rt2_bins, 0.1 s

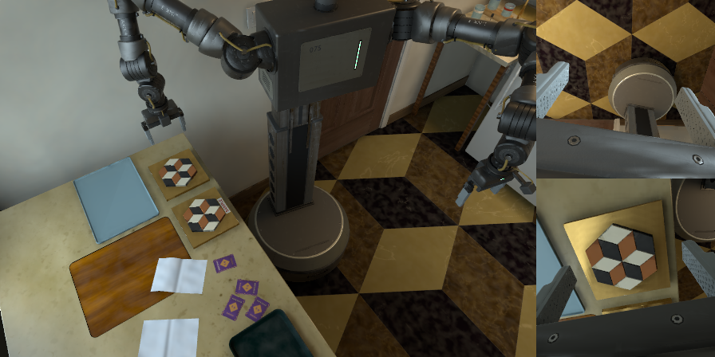R -48 -517 153, 0 0 -100, -21 98 0, 110. L 572 273 205, 0 0 -100, 0 -100 0, 110. Base. Camera 947 -482 1108, -57 19 -80, 34 94 -2

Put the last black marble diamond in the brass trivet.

0 128 128 128 128 128 128 1 128 128 128 128 128 128 0 128 128 128
